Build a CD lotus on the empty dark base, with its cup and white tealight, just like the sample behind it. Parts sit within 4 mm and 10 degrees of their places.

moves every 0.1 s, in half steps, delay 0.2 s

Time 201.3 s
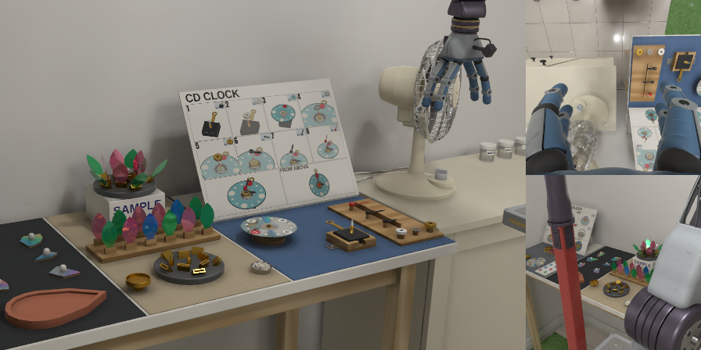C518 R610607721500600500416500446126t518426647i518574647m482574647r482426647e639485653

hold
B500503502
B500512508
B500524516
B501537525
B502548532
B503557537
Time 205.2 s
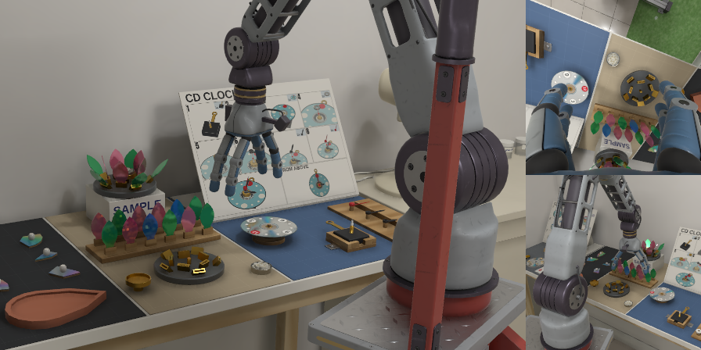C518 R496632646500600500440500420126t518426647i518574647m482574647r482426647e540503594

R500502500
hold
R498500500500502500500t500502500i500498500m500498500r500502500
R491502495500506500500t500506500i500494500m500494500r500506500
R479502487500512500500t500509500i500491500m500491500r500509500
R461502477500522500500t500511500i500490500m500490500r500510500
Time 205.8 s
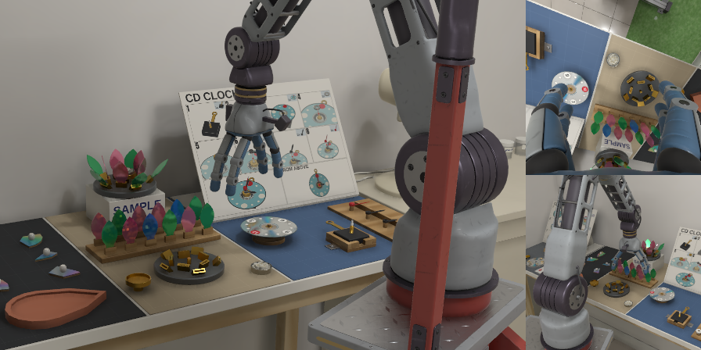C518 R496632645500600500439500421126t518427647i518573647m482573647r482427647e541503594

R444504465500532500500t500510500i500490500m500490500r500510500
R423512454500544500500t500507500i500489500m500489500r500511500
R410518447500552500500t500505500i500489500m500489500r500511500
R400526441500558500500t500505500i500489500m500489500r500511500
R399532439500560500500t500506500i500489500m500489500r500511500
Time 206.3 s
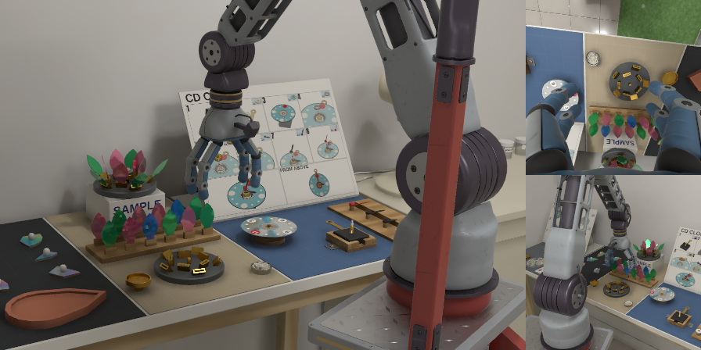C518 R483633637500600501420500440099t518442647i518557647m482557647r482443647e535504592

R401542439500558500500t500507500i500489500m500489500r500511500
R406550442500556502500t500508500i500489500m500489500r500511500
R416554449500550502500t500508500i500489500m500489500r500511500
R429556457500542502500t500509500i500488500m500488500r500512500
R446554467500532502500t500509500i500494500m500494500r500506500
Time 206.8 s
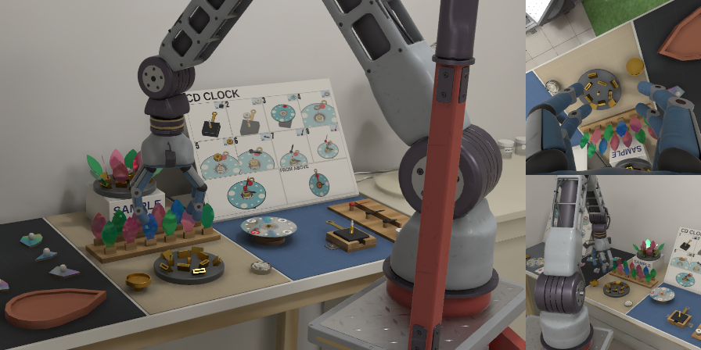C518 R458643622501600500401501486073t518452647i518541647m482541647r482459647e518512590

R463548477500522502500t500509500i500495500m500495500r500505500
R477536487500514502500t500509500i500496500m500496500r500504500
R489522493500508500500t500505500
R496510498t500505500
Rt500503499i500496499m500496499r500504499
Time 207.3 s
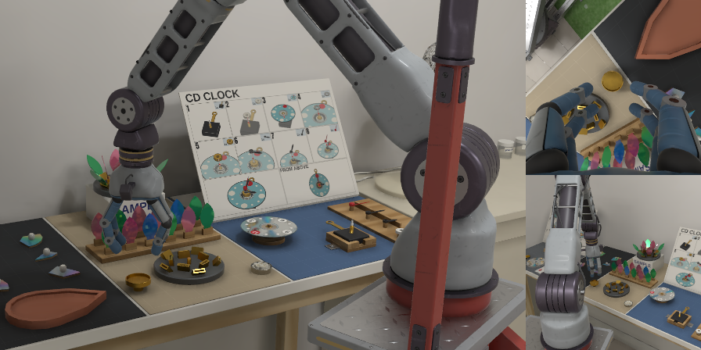C518 R447655615500600500400500508050t518465647i518531647m482531647r482469647e505521589

R500500500t500509498i500488497m500488497r500512497
Rt500503500i500500499m500500499r500500499
Ri500503500m500503500r500497500
Rt500498501
hold
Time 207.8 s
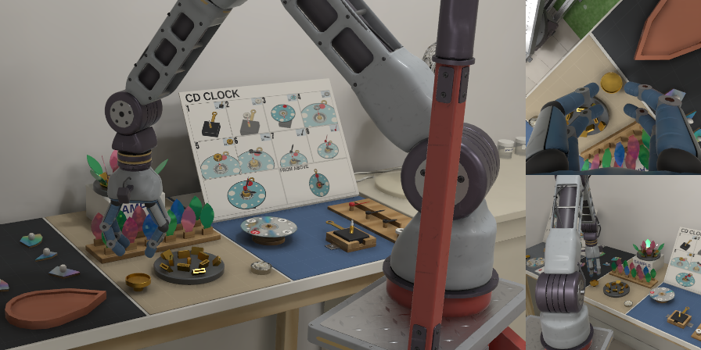C518 R447656615500600500400500508039t518472646i518526646m482526646r482474646e504522589

hold
R502508498
R502518496498500502500
R503532494
R505538495
R505534495
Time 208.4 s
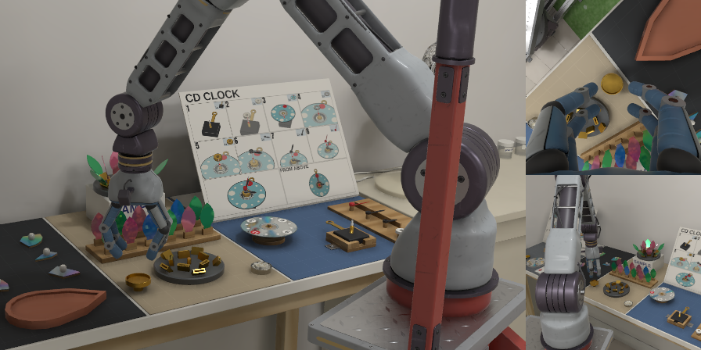C518 R447658614500600499400500508043t518471647i518529646m482529646r482471646e503523590

R502522496
R500510498
hold
hold
hold
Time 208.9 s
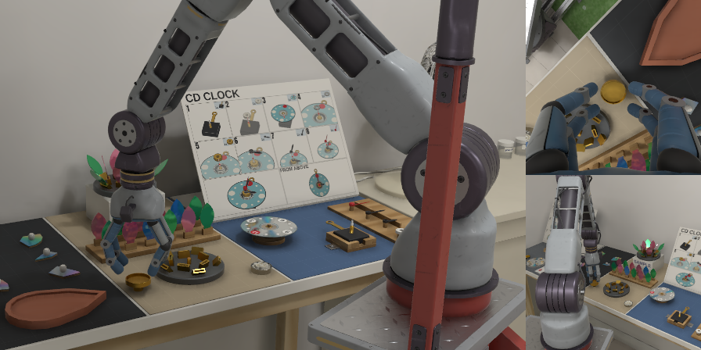C518 R448664613500600499400500508043t518471647i518529646m482529646r482471646e500526591

hold
hold
hold
R500500502
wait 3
R502506500
R502514500
R500524500
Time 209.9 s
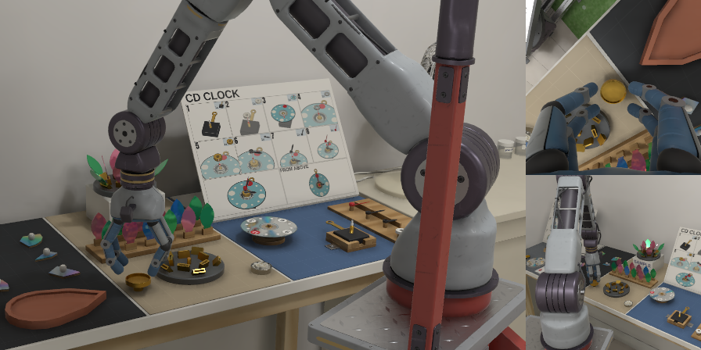C518 R448664614500600499400500508043t518471647i518529646m482529646r482471646e500526591

R500530500t500502500i500499501m500499501r500501501
R500526500t500505500i500496501m500496501r500504501
R500518500t500505500
Rt500505500i500495500m500495500r500505500
Rt500505500i500494500m500494500r500506500
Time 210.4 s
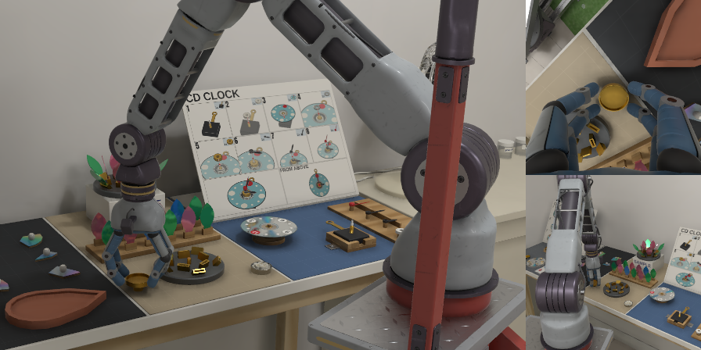C518 R448670614500600499400500508038t518474647i518528647m482528647r482472647e498529592

R500500500t500505500i500494500m500494500r500506500
Rt500501500i500494500m500499500r500503500
Rt500503499i500495498m500494498r500505498
Rt500507497i500490496m500488496r500511496
Rt500512496i500485494m500483494r500517494
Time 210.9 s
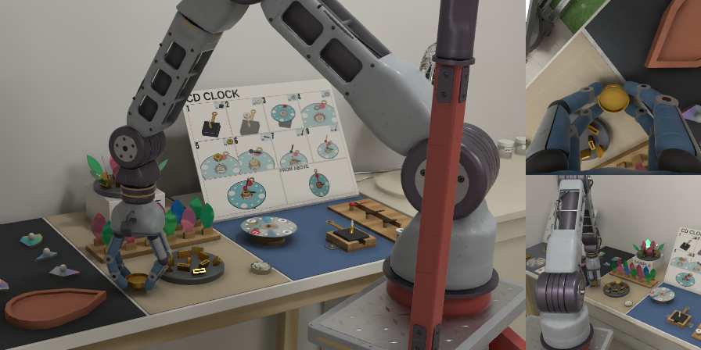C518 R448671614500600499400500508029t518477647i518523648m482524647r482476647e497530592

hold
hold
R500488500
R503472504
R516450516
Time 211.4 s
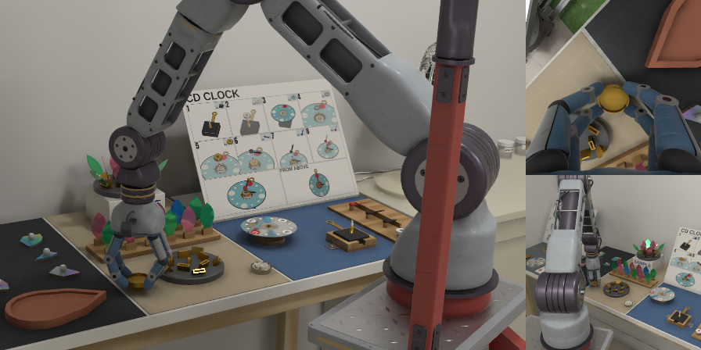C518 R448671614500600499400500508026t519479646i518521646m482523646r482478647e497530592

R530436532
R548432552
R562442568
R568468573500500498500
R564496568
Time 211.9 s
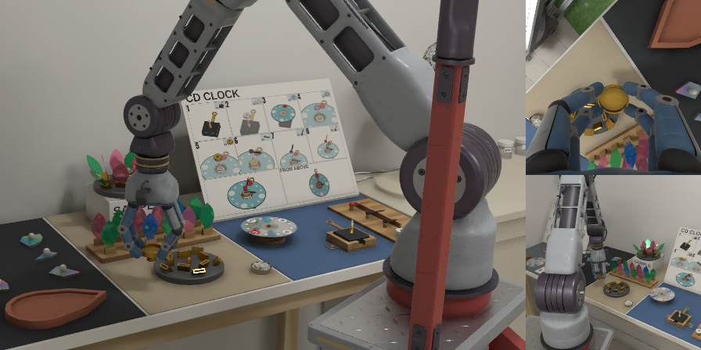C518 R455657621499600499400499508026t519479646i518521646m482523646r482478647e506522593

R554526555
R539538543
R521540525
R511530511
R502516500502498500500
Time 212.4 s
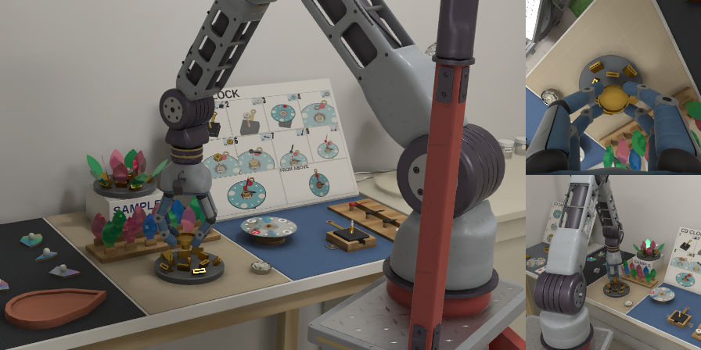C518 R468660636500600499400500508026t519479646i518521646m482523646r482478647e514520602

hold
hold
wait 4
R502502500
R504506500
R504508500
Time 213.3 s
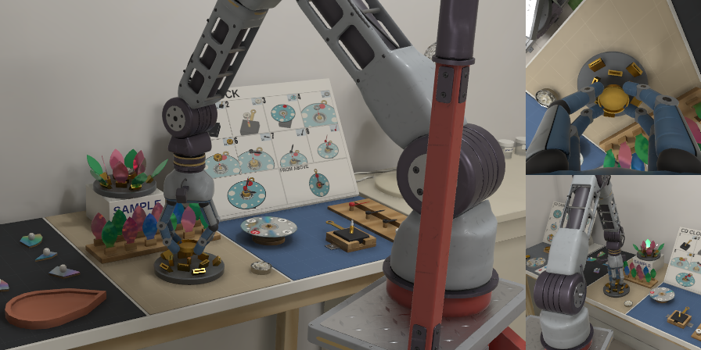C518 R469663637500600500400500507026t519479646i518521646m482523646r482478647e512522604

R502510500
R500510500
R500510500
R500508500
R500508500
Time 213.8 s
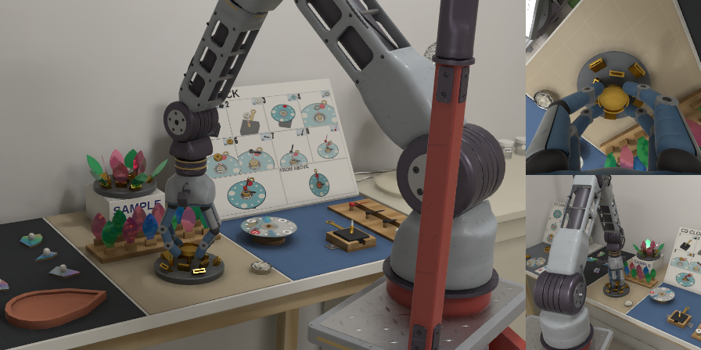C518 R470665637500600500400500507026t519479646i518521646m482523646r482478647e511524605

R500508500
hold
hold
hold
hold
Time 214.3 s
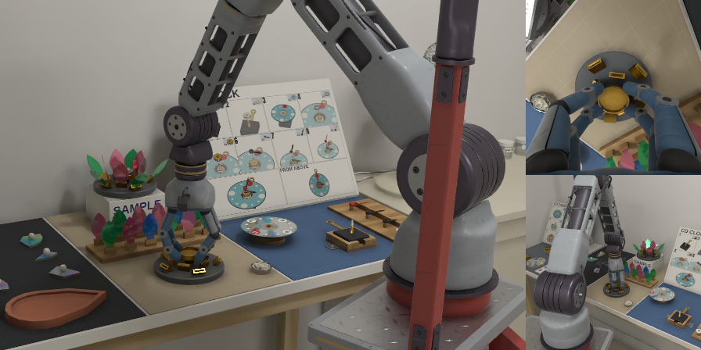C518 R470667637500600500400500507026t519479646i518521646m482523646r482478646e511524605

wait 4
Rt499507498i501490497m501488497r501512497
Rt500503499i500496499m500496499r500504499
Rt500499500i500501500m500501500r500499500
hold
Rt500499500r500499500
Rt500499500i500500499m500500499r500498500
Rt500497500i500502500m500502500r500496500
Rt500494500i500504500m500504500r500494500
Rt499494500i500505500m500505500r500493500
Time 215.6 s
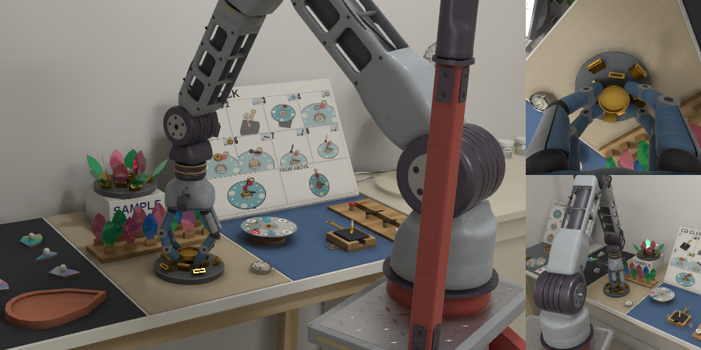C518 R470666637500600500400500507031t519478647i518524647m482525647r482477646e511524605

Rt499497500i500503500m500502500r500494500
Ri500501500
R500494500m500499500
R502484500500502500500r500500501
R506468501500504500500r500502500
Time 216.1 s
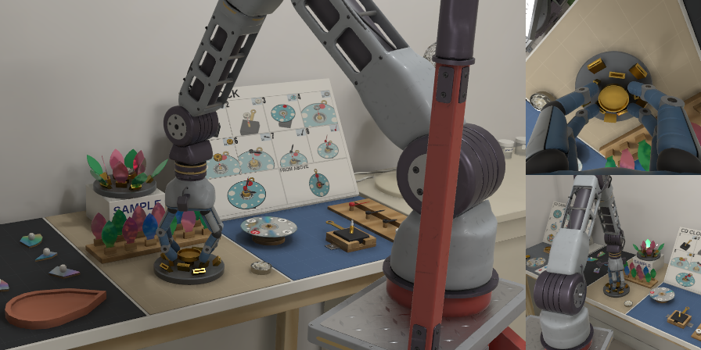C518 R470666637500600500400500507041t518472647i518528646m482529647r482469646e511524605

R514456502500508500500r500503500
R534448502500518500500
R556452501500530500500
R580468502500544500500
R593490501500550498500
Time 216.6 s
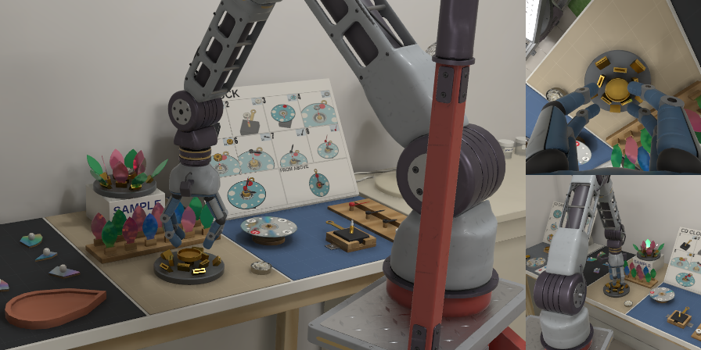C518 R473658637500600500401500514040t518472647i518528646m482528647r482471647e516519602

R593516501498550498500
R582536502500544500500
R564550502500536500500
R544550499500524498500
R524542501500514498500
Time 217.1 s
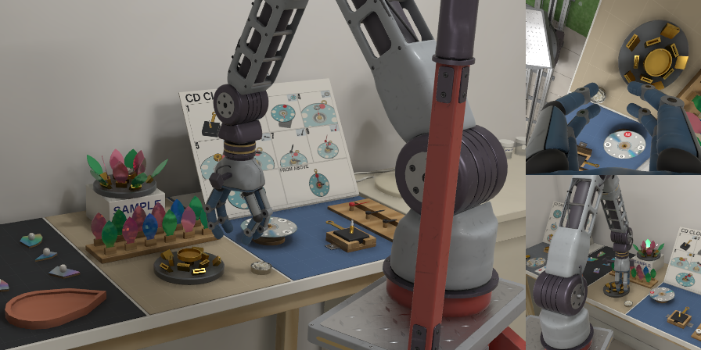C518 R496659638500600500416500554040t518472647i518528646m482528647r482471647e528514606

R510530501
R502516500
hold
hold
hold
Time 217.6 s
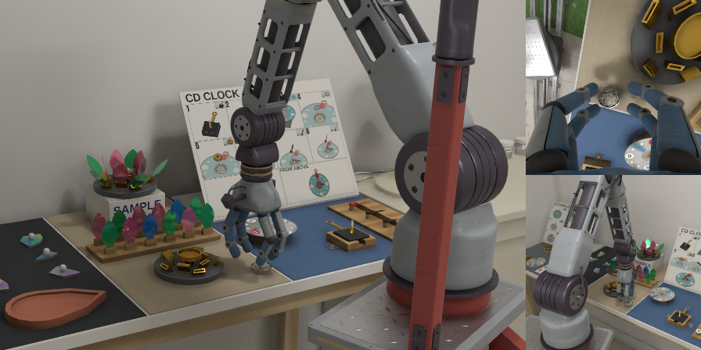C518 R500667638500600500421500561040t518472647i518528646m482528647r482471647e525517610

hold
hold
hold
R498500500
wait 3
R508500503
R516498504500500502500
R520498504
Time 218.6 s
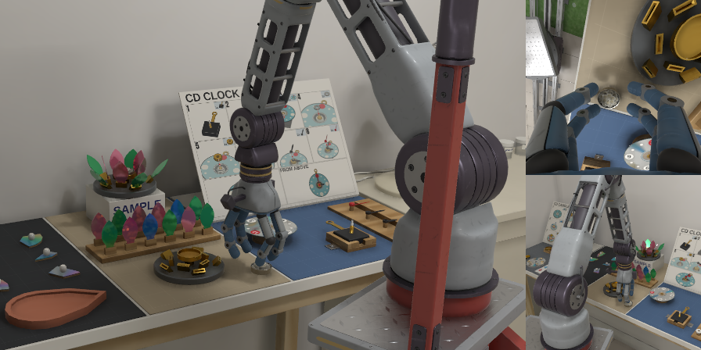C518 R500667638501600500421500561040t518472647i518528646m482528647r482471647e525517610

R516498504
R510500503
hold
hold
hold
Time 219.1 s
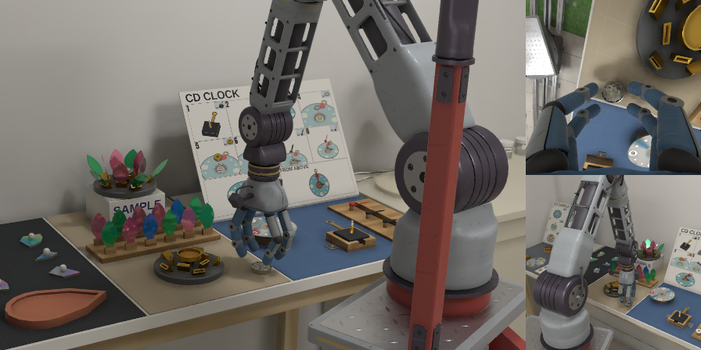C518 R504666639500600500421500561040t518472647i518528646m482528647r482471647e528516611

hold
R500506500
R500512502
R500524502
R500528500t500502500i500499500m500498500r500502500
R500526500t500505500i500495500m500495500r500505500
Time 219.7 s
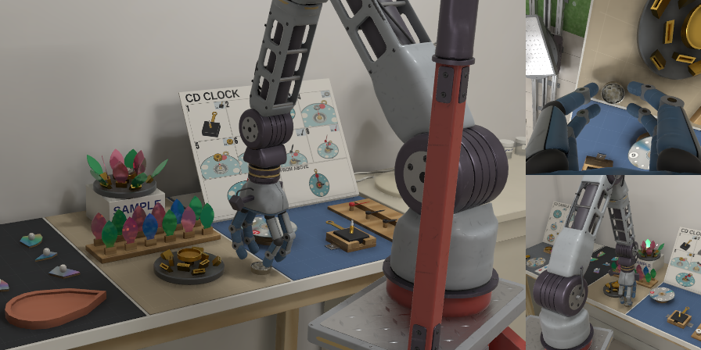C518 R504668639500600500421500561040t518472647i518528646m482528647r482471647e527517611

R500516500
R500508500t500505500i500495500m500495500r500505500
Rt500505500i500495500m500495500r500505500
Rt500505500i500495500m500495500r500505500
Rt500505500i500495500m500495500r500505500
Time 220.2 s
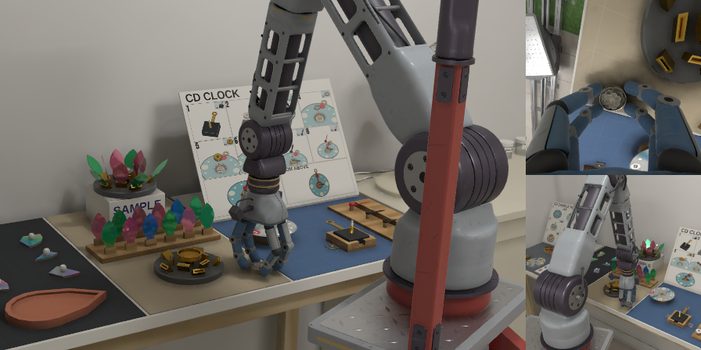C518 R504673639500600500421500561028t518478647i518523646m482523647r482477647e525521615

Rt501500500i500495500m500500499r500501500
Rt500502499i500498499m500496499r500503499
Rt500506498i500492497m500490497r500509497
Rt500510496i500488495m500485495r500514495
Rt500508497i500491497m500489496r500512496
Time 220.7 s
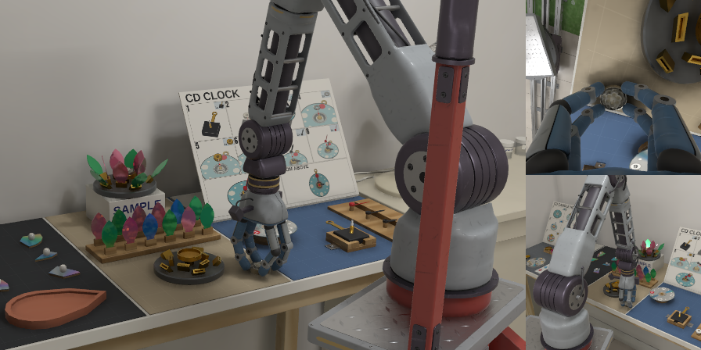C518 R504673639500600500421500561022t518481646i518519646m482521646r482479647e525521615

R500494500
R498480500m500489496r500512496
R486458498498502500500i500491497
R464436498498504500500m500488496
R436426498500508500500r500513496
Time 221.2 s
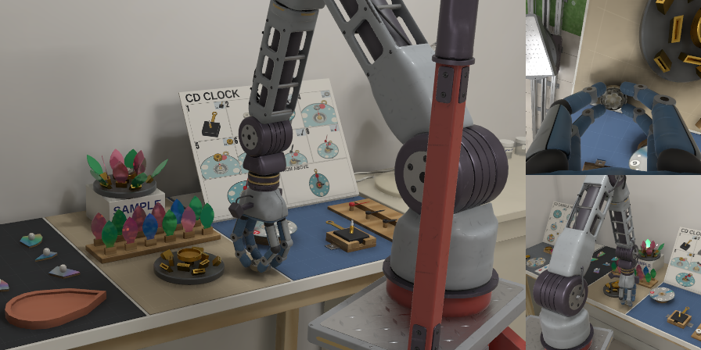C518 R503669639500600500421500562019t519483646i518518646m482520646r482480646e526518612

R410426497500514500500
R396446493500518498500t499507498i500490497m500487496
R394472493500520500500r500514495
R406506494500518500500m500486496
R424530497500514500500t500507497i500489496m500486495r500515494
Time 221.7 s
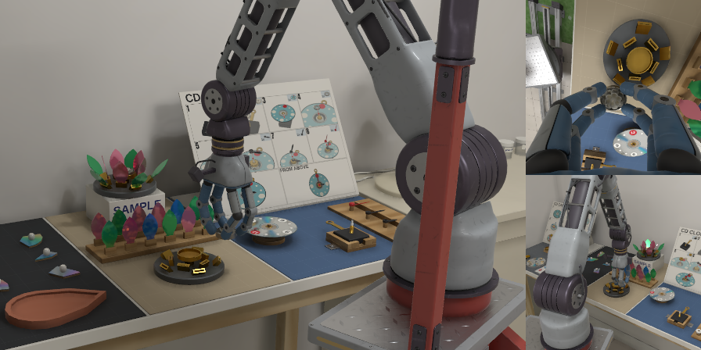C518 R484654638500600500428500569018t519483646i518517646m482520646r482480646e525513602

R448542498500508500500t500508497m500485495
R472536499
R490524501t500507498i500489496r500513496
Rm500489496
hold
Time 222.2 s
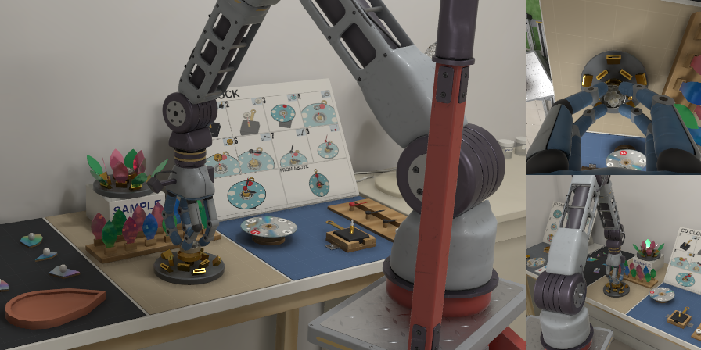C518 R469661637501600500434501575014t519485645i518516645m482515645r482482645e513521603

hold
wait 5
R500500502
hold
R500504502
R500506500
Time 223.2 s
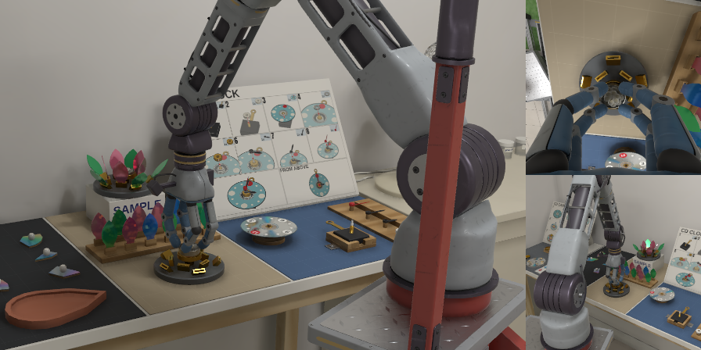C518 R469662637500600500434500575014t519486646i518516645m482515645r482483646e513522604

R500508500
R500506500
R500506500
R500504500
hold
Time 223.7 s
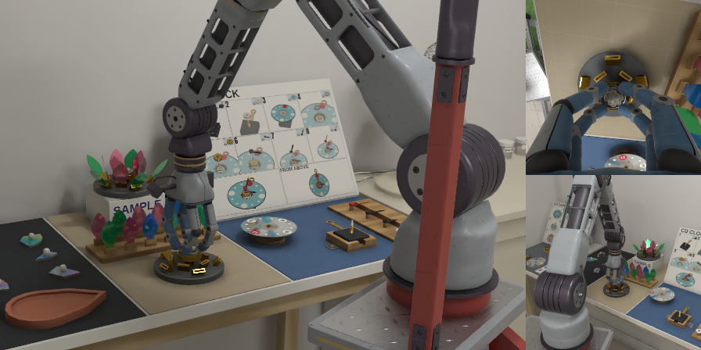C518 R469663637500600500434500575014t519486646i518516645m482515645r482483646e512523604

R500502500
hold
hold
R500500500
hold
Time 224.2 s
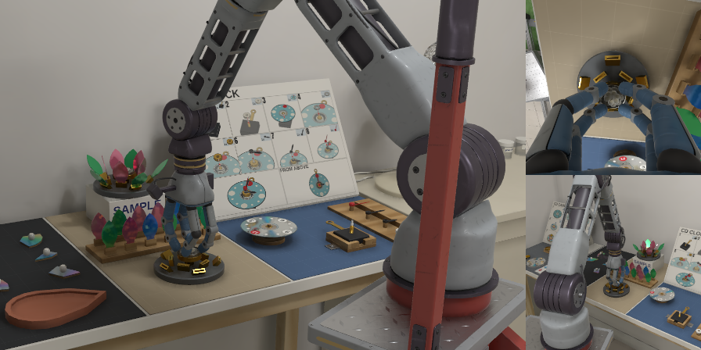C518 R469664637500600500434500575014t519486645i518516645m482515645r482483646e512523605

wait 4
Rt499506497i500490496m500490496
Rt499500499i500496499m500497499r500505498
Rt499492501i500506501m500506501r500496500
Rt499489501i500510501m500511501r500492500
Rt500489501i500511501m500512501r500490501
Rm500508501r500493501
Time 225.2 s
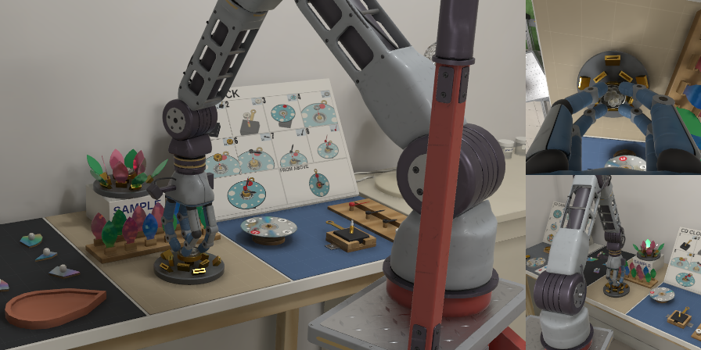C518 R469664637500600500434500575016t519484645i518516645m482515645r482482646e512523604

Rt500498500i500503500
hold
R500498500
R500492500
R500478502t500502500i500498500m500497500r500503500
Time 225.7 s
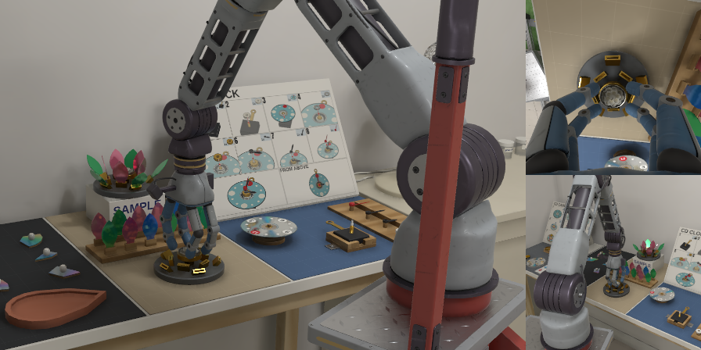C518 R469664637500600500434500575036t518474646i518526646m482526647r482474647e512523604

R499460508502502498500t500505500i500494500m500494500r500506500
R495442522505504493500t500509500i500491500m500491500r500510500
R486432545510506481500r500504500
R479430568518508472500t500503499i500495498m500494498r500506498
R477442586525510465500t500499500i500500501m500499500r500501500
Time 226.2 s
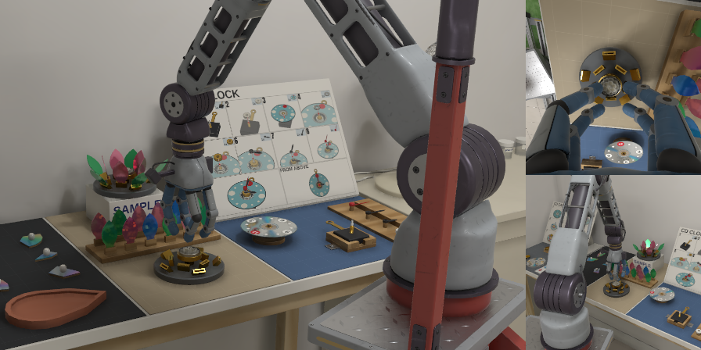C518 R469654640503600502435501576024t518480646i518520646m482520647r482480647e515520602

R478462596527510461500t500502500i500498500m500497500r500504500
R484490597527510463500t500501500i500499500m500499500r500501500
R493514586524508469500t500506498i500492497m500492497r500507497
R502532569519506476500t500500501i500499500m500499500r500501500
R506538549512504483500t500499501
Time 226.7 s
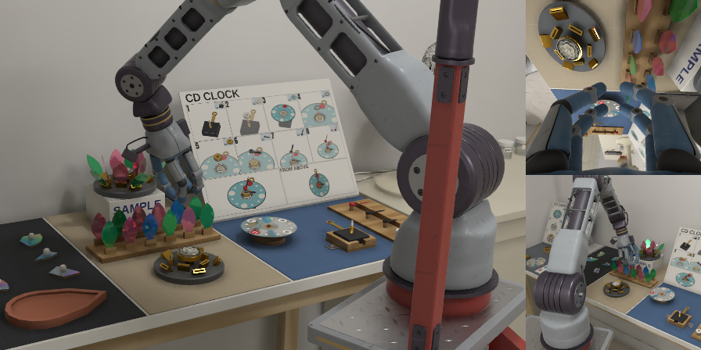C518 R465645664535591521443503582016t518484646i518516646m482515646r482485646e504531607

R508534529t500502500i500497500m500497500r500504500
R508524513t500501500i500500501m500501501r500500501
R505512505502500500500t500502499i500498499m500498499r500502499
Rt500499501i500502501m500502501r500498501
Rt500501500i500499500m500499500r500501500
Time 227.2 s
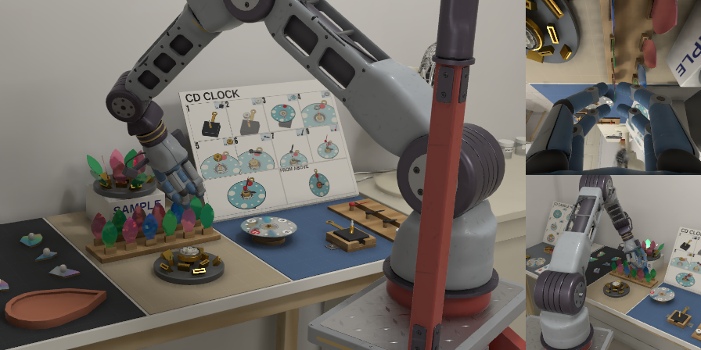C518 R466652672542587526445502584012t518485646i518513646m482513646r482487646e500539611

Rt500504499i500493498m500494498r500507498
Rt500500501i500501501m500501501r500499501
Rt500499501i500502501
Rt500498501
hold
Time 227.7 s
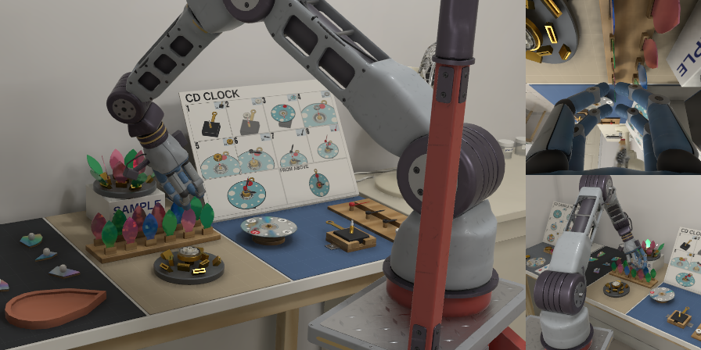C518 R467652672542587526445502584008t518487646i518511646m482511646r482489646e500539611

Rm500501500r500499500
R500504500
R500510502500498498500
R503518504
R507522505t500501500i500499500m500499500r500502500
R507520505498500500500t500505500i500495500m500495500r500505500
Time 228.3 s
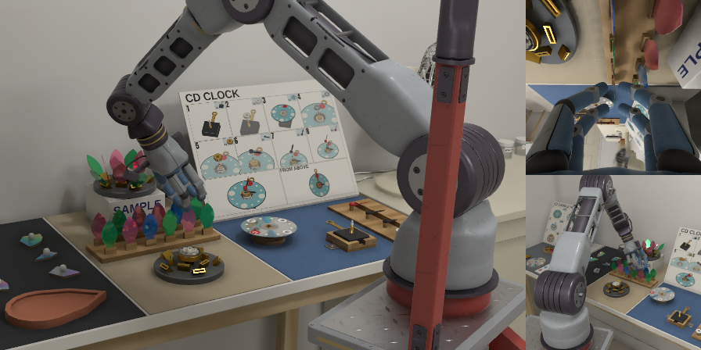C518 R467654672543586526444502583012t518486647i518514647m482514647r482486647e500541612

R506514503
R502508500t500505500i500495500m500495500r500506500
Rt500505500i500495500m500495500r500506500
R500502500t500505500i500495500m500495500r500506500
Rt500502499i500497499m500497499r500503499
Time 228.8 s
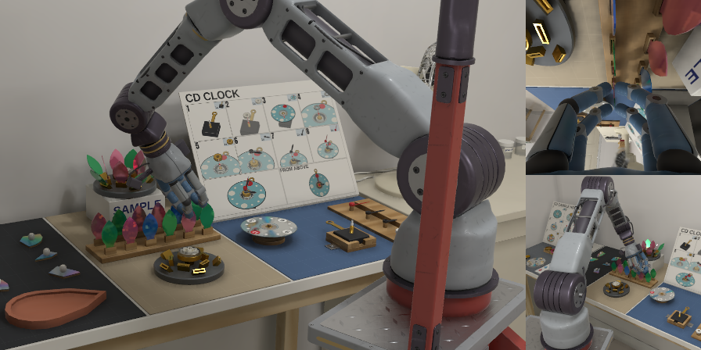C518 R468657673543586526444503583002t518491647i518509647m482509647r482491647e499542613

Rt500507496i500489494m500489494r500511494
R500496500t500513493i500480489m500481489r500519489
R500488500t500516491i500477486m500476486r500524486
R500476498500502502500i500478488r500523487
R500464496500506504500
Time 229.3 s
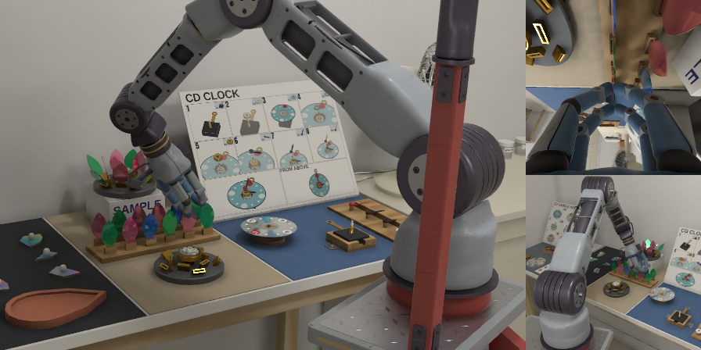C518 R468656673543586526444503583000t518494646i518506646m482506646r482495646e499542613

R505452493499514506500i500478488
R510444483497530512500
R518442472492544515500
R522448466490556519500
R525458463488562517500
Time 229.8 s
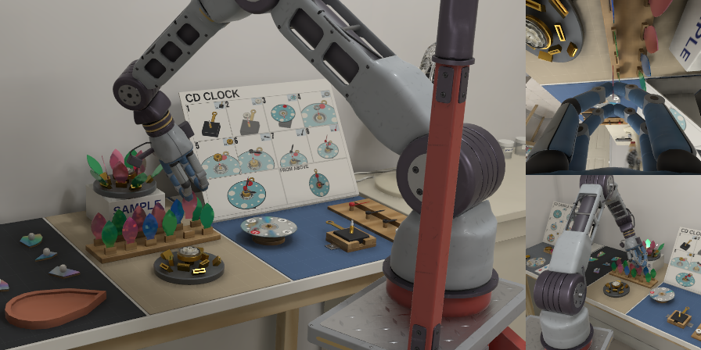C518 R470644669540590516461501592000t518495646i518506646m482506645r482495646e506533611

R527470463486566512500
R527482461485566508500
R527494461483566504500
R525504461482566502500
R523518461480566498500
